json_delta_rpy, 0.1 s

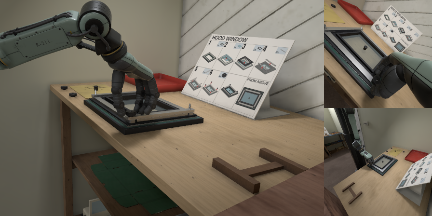R 531 -142 61, 0 0 -100, 96 28 0, 40, tips 19 26 149, 28 85 150, 5 86 150, -16 86 145. Base. Camera 216 -880 283, 47 84 -26, 88 -48 5

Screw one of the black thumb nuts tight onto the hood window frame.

{"arm": {"position": {"x": -0.2, "y": 0.3, "z": 0.0}, "rotation": {"roll": -0.1, "pitch": -0.1, "yaw": 3.9}}}
